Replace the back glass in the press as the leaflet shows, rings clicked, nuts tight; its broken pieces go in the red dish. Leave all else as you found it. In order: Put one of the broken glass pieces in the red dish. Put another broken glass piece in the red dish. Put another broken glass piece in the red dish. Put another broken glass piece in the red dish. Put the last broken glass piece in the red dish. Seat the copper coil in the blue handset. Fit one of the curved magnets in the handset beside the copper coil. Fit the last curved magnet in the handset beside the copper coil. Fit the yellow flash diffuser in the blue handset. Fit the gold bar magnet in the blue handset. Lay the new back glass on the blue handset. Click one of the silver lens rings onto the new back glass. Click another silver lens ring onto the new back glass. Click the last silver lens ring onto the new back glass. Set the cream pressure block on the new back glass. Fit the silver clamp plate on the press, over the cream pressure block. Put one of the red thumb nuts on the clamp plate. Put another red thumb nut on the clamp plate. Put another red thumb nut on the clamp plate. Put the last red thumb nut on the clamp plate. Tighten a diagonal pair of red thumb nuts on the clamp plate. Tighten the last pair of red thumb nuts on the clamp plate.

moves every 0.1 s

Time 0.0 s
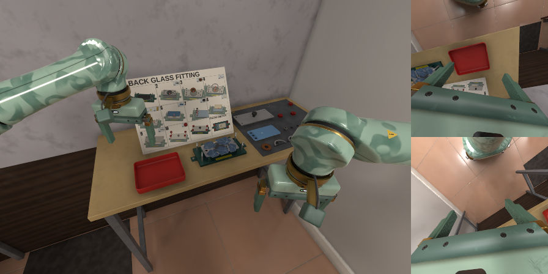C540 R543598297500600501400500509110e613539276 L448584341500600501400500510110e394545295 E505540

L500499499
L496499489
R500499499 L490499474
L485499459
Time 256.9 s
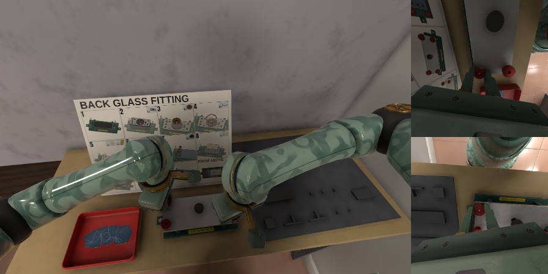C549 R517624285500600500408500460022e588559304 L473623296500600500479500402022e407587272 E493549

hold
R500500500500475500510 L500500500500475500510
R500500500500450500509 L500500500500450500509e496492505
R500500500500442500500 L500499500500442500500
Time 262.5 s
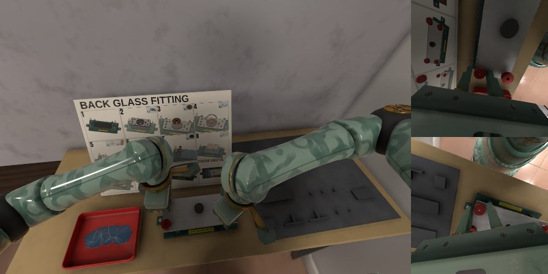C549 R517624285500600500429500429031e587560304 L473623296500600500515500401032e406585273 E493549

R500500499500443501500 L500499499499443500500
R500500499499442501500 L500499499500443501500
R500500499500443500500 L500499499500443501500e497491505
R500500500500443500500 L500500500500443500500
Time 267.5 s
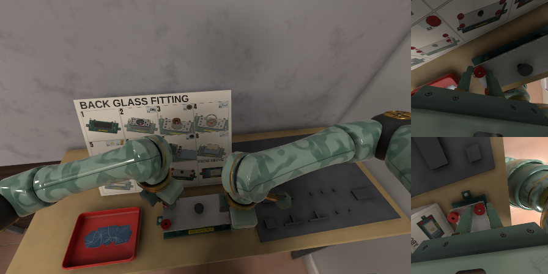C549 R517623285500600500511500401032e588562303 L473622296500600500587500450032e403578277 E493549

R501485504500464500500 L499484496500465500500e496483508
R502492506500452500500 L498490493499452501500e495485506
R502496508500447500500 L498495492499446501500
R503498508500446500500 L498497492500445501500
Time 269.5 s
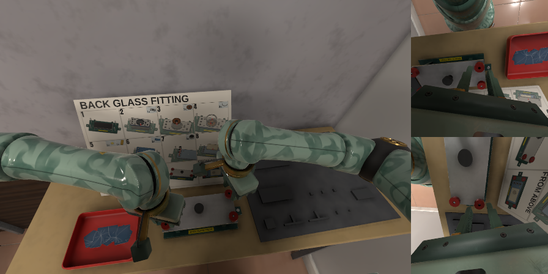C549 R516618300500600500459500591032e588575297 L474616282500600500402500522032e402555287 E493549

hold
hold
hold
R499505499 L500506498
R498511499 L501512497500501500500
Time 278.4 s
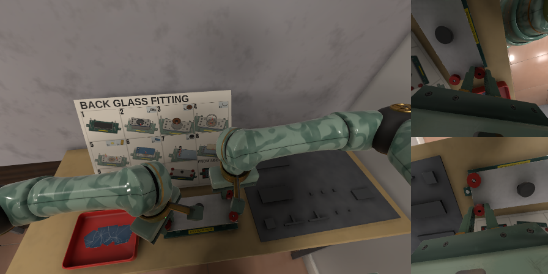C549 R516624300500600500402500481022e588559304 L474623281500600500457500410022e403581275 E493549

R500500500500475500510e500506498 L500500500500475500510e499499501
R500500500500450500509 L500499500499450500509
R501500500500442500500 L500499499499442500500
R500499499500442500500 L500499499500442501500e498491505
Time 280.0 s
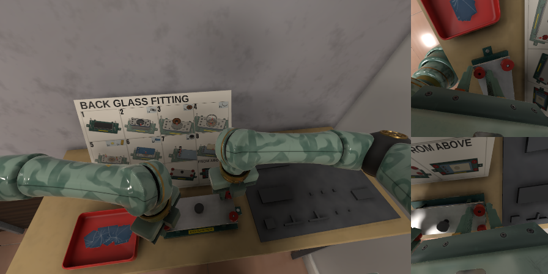C549 R516624300500600499594500534031e589572299 L474623281500600500530500596031e402566283 E493549

R500500499500443501500 L500500499500442500500
R500500500500443501500 L499500500499443501500
R500500500500442501500 L500499500499442501500e501494503
R500499500500442500500 L501499500500442500500
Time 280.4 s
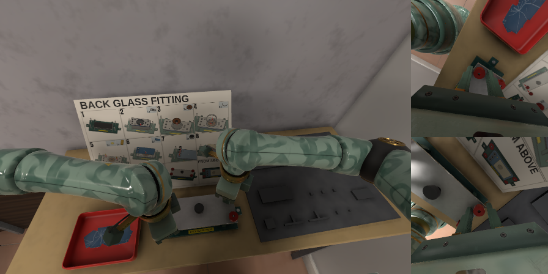C549 R516624300500600500543500590031e589575297 L474623281500600500453500588031e402563284 E493549

R500500499500442500500e498511495 L500500499500443500500
R500500500500446501469 L500500499499447501469
R500500499500467500500 L501499500499467500500
R500500499500489500500 L500499500500489500500
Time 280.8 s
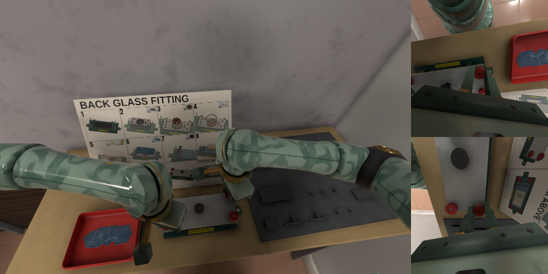C549 R516624300500600500461500592023e588579295 L474623281500600500403500524023e403560286 E493549

R500500500
R500500500500505500500 L500499500500504500500
R500500500500526500500 L500499500500525499500
R500500500500547500500 L500499500501547499500e499507497
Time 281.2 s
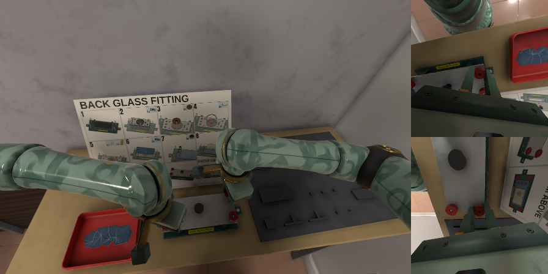C549 R515624300500600500476500597023e588578296 L474623281500600500408500539022e402560286 E493549

R500500500500556499500 L501499500501556499500
R500500500500558499500e500493504 L501499500500558499500
R500500500500558499500 L501499500500558499500
R500500500500558499500 L501499500500558499500e499510495
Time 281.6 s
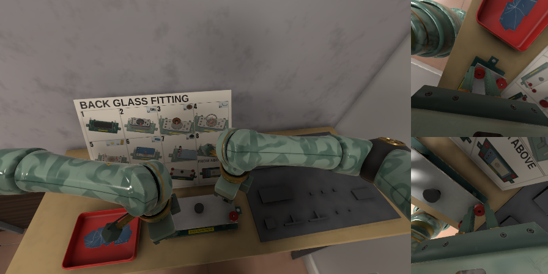C549 R516624300500600499559501581023e589574298 L474623281499600500471500596022e402563285 E493549

R500500500501558499500 L501499500500558499500
R500500500501559499500e500493503 L501499499500559498500
R500500500500559499500 L501499499500559498500
R500500501500558499500 L501499499500558499500
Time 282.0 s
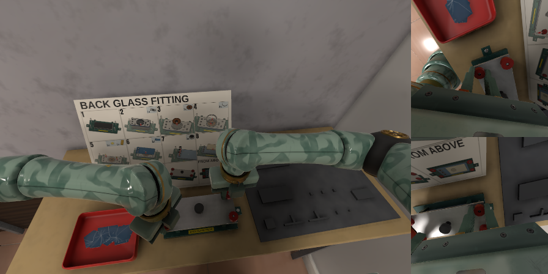C549 R515624300500600499600500504022e589571299 L474623282500600500557500582022e402567282 E493549

R500500501501558499500 L501499499500558499500e500510496
R501500501501558499500 L501499499500558498500
R501499501500558499500e499494503 L501499499500558498500
R501499500500558499500 L500499499500558499500
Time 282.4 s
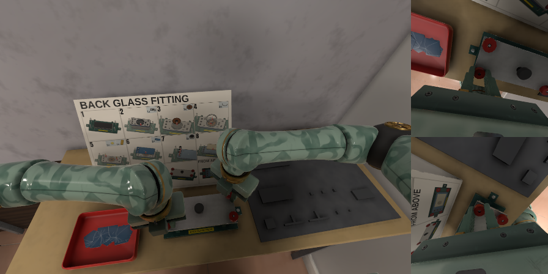C549 R515624300499600500574500432022e589567301 L474623282500600500598500518022e402571281 E493549

R501499500500558499500 L500499499500558499500e499510494
R501499500500558498500 L500499499500558498500
R501499500500558498500 L500499499500558498500
R501499500500558499500e499494503 L500499499500558499500e500510494
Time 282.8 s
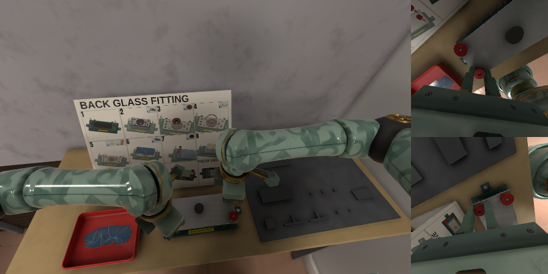C549 R515624300500600500482500402022e589563302 L474623281500600500568500426022e403575279 E493549

R501499500500558499500 L500500499500557499500
R501499500500558499500 L500500499500558499500
R500499500500557499500 L500500499500558499500e501511493
R500499500500554499500 L500500499500554499500
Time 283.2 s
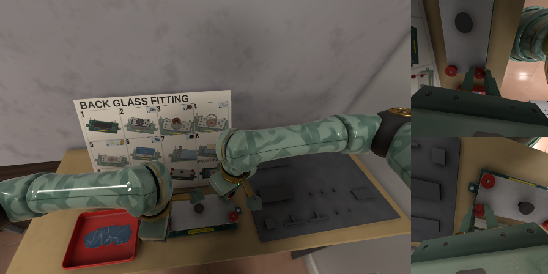C549 R515624300500600500418500443022e588560304 L474623281500600500496500400022e403579276 E493549

R500499500500533499500e500498501 L500500499500532499500
L500500500500511499500
hold
R500499500500500500500 L500499500500500500500
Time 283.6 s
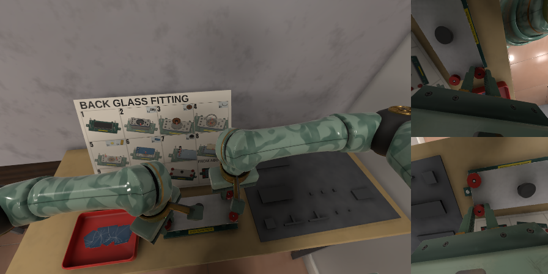C549 R515624300500600500402500480022e588560304 L474623281500600500457500410022e403581275 E493549

hold
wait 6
R500499500500475500510 L500498500500475500510
R500499500500450500509 L500498500500450500509e498491505
R500499500500443501500 L499498500500443501500
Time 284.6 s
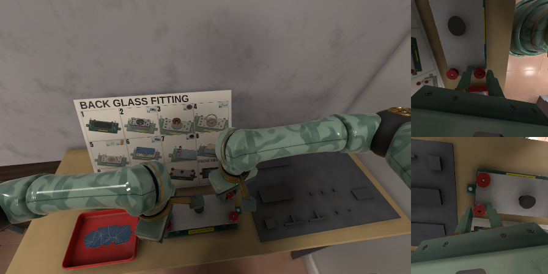C549 R515624300500600500416500446032e588561303 L475622281500600500493500400031e403579276 E493549

R500500499500442501500 L499500499499442501500
R500500499500442500500 L500500499499442501500e499492505
R500500499500442500500 L500499500500442501500
R500500499500442500500 L500499499500442500500
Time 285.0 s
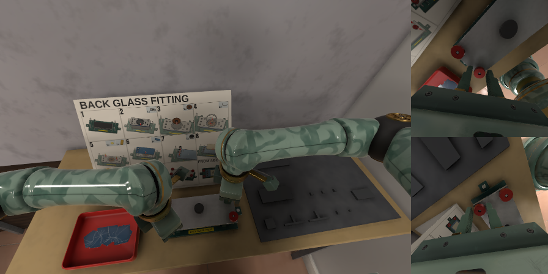C549 R515624300500600500490500401031e589564302 L474622281500600500574500432031e402574279 E493549

R501499500500442500500e501509496 L500499499500442500500e499492504
R500499500500442501500 L500500500500443501500
R500500499500442501500 L501500500499442501500
R500500499500442500500 L501499499499442500500e500492504
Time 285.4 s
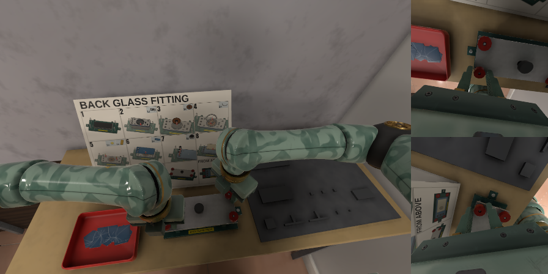C549 R515624300500600500571500430031e589567301 L474622281500600500599500515031e402570281 E493549

R500500500500442500500 L500499499500442501500
R500500500500442500500 L499500500500442501500
R500500499500442501500 L500500500500442500500e499494502
R500499499500442501500 L500499500499442500500
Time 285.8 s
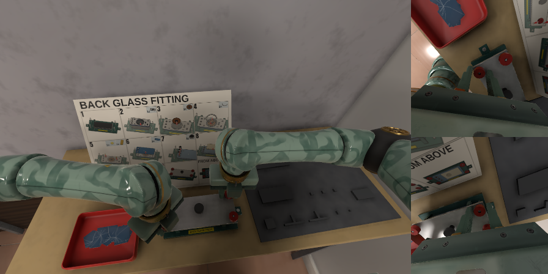C549 R515624300500600500599500512031e589570299 L474622281500600501550499587031e402567283 E493549

R500500499500442501500e500510494 L500499499499443501500
R500500500500442501500 L500500499499442501500
R501500500500442500500 L500499500500442501500e500494503
R500500500500442500500 L500499500500442501500
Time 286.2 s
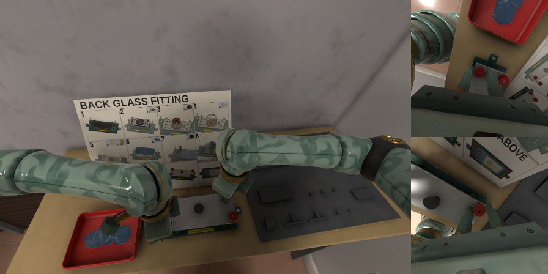C549 R516624300500600500553500585031e588574298 L474623281500600500464500593031e402563284 E493549

R499499499500442501500e499510495 L500499500500442500500
R500499499500442501500 L500500499499442500500
R500500500500446500469 L500500499499446500469
R500500500500467500500 L501499500500467500500
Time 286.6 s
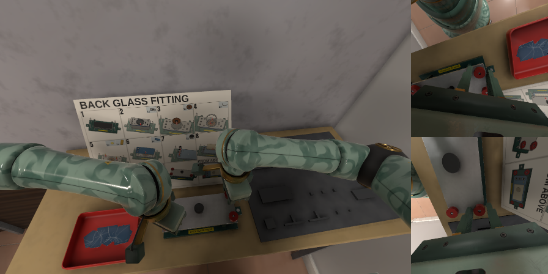C549 R515624300500600500468500595031e588578296 L474622281500600500405500532030e402560286 E493549

R500500500500489500500 L500499500500490500500
hold
R500499500500505500500 L500499500500504500500
R500500500500526500500e501498500 L500499500500525500500e500506498
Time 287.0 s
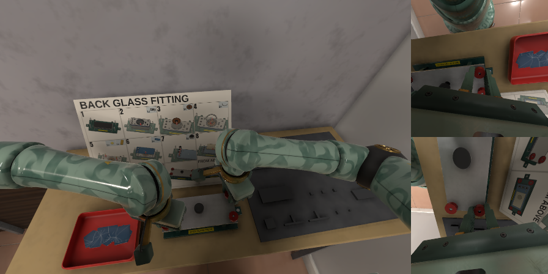C549 R515624300500600500460500592023e588578296 L474622281500600500403500524022e402559286 E493549

R500500500500547499500 L500499500500547500500
R500500500500556499500 L500499500501556499500
R500500500500558499500e501493504 L500499500501558499500
R500500500500558499500 L500499500500557499500
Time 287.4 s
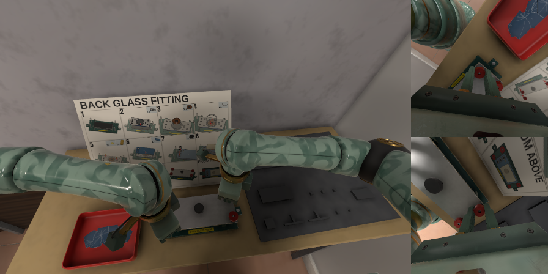C549 R515624300500600500540500592023e588575297 L474623281500600500451500587022e402562285 E493549

R500499500500558499500 L500499500500557499500e499510496
R500499500500557499500 L500499500500558499500
R500499500501558499500e501493503 L500499500501558499500
R500499500501558499500 L500499500501558499500
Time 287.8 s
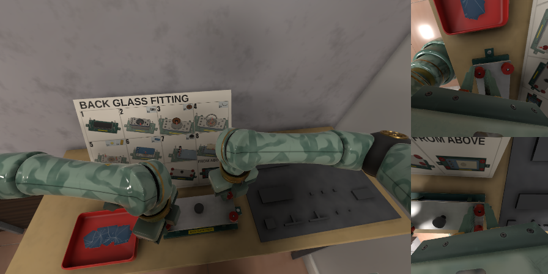C549 R515624300500600499596500526023e589572299 L474622281500600500537500593022e402566283 E493549

R500499500501558499500 L500499499501558499500e500509495
R500499500500558499500 L500499499501558499500
R500499500500558499500 L500500499500558499500
R500499500500558499500e499494503 L500500499500558499500e500509495
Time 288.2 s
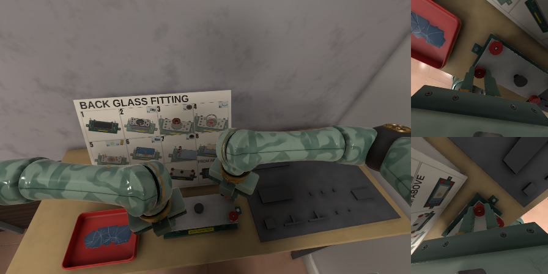C549 R515624300499600499581500441023e589568301 L474623281499600500596501529022e402569282 E493549

R500499500500558499500 L500500499500558499500
R500499500500557498500 L500500499500557498500
R500499500500558498500 L500500499500558498500e499511493
R500499500500558499500 L500500499500558499500
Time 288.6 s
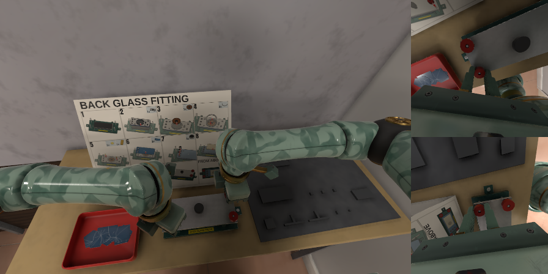C549 R515624300500600500504500400023e589565302 L474623281500600500582500443022e402573280 E493549

R500499500500558499500e499495502 L500500499500558499500e501511493
R500499500500558499500 L500500499500558499500
R500499500500557499500 L500500499500557499500
R500499500500558499500 L500500499500558499500e501512493
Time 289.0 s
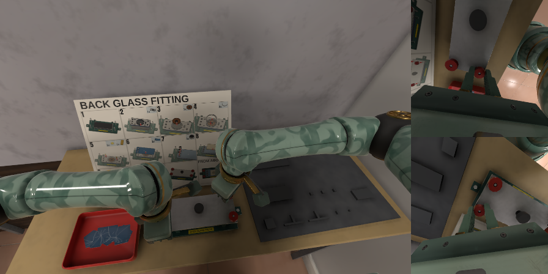C549 R515625300500600500433500426022e588562303 L474623281500600500519500402022e403577277 E493549

R500499500500554499500 L500500499500554499500
R500499500501534500500 L500500500500534499500
R500499500501511500500
hold
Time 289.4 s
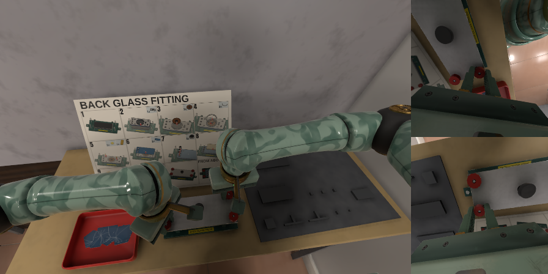C549 R516625300500600500402500481022e588560304 L474623281500600500457500410022e403580276 E493549

L500500500500500500500
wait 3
R500498501
hold
hold
R500498500500475500510 L500500500500475500510
R500498500500450500509e500507497 L500500500500450500509e498493504
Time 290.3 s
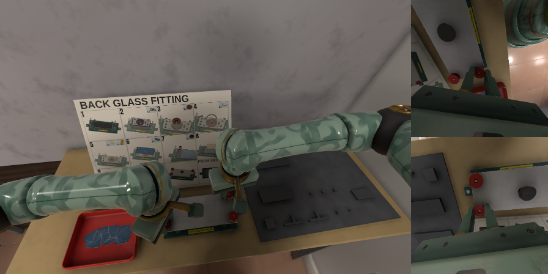C549 R516625300500600500406500465024e588560304 L474623281500600500472500404026e403579276 E493549

R500498500500443500500 L500500499499443500500
R500500499500443500500 L500499499499443500500
R500500499500442501500 L500499500500442501500e499491506
R500500500500442501500 L500499500500442501500
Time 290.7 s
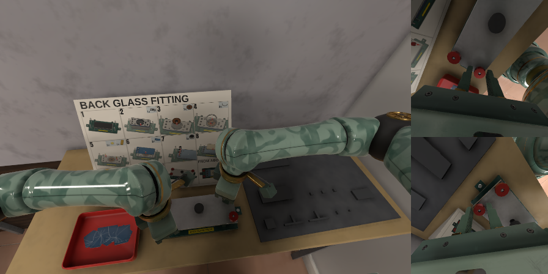C549 R515624300500600500468500405031e589563302 L474623281500600500556500417031e402575278 E493549

R500500499500442500500 L500500499499442501500
R500499499500442500500e499508497 L500500499499443501500e499492504
R500499500500442500500 L500499500500443501500
R501500500500442500500 L500499500500442501500
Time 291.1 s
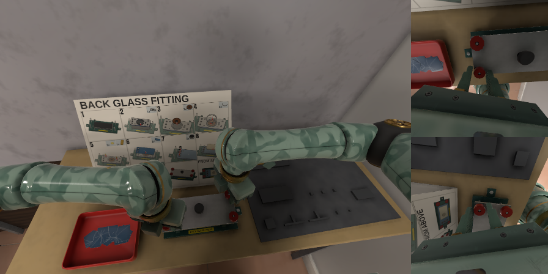C549 R515624300500600500555500416031e589567301 L474623281500600500600500493031e402571281 E493549

R500500499500443501500 L500499499500442500500e499493503
R500500500500443501500 L500500499500443500500
R500500500500442500500 L500500500500443501500
R500500499500442500500e499510495 L500499500499442501500e501493504
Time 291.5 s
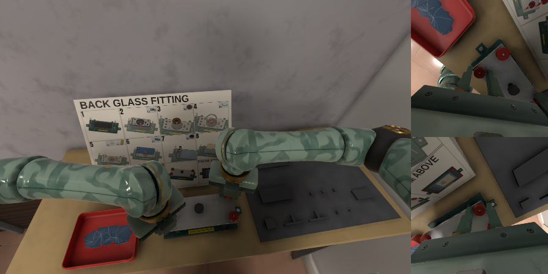C549 R515624300500600500600500491031e589569300 L474623281500600501568500573031e402567283 E493549

R500499500500443501500 L500499500499442500500
R500500499500442501500 L500500499500442501500
R500500499500442501500 L500500499499442501500
R500500500500442501500 L500499500499443500500e500494502
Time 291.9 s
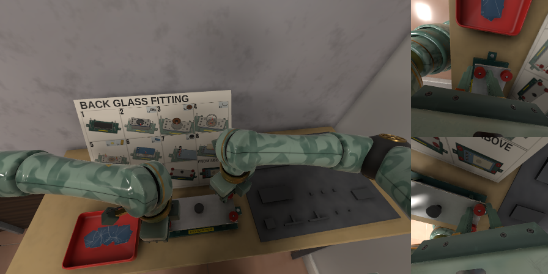C549 R515624300500600500570500571031e589573298 L474623281500600500485500599031e402564284 E493549

R500500499500442500500 L500499500500442500500
R500499499500442500500e498511495 L500499500500442501500
R500499499499442500500 L500500499499442501500
R500500500500446501469 L501500499500446500469e500496501
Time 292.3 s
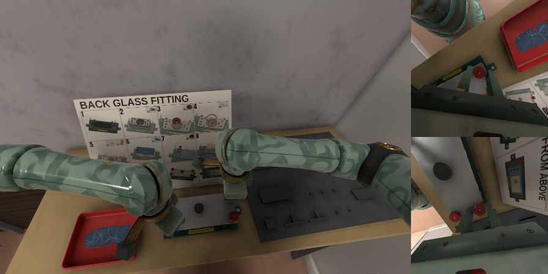C549 R515624300500600500488501599031e588577296 L474623281500600500413500550031e403560286 E493549

R500500500500467501500 L500499500500467500500
R500500500500489500500 L500499499
hold
R500500500500505500500 L500499499500504500500
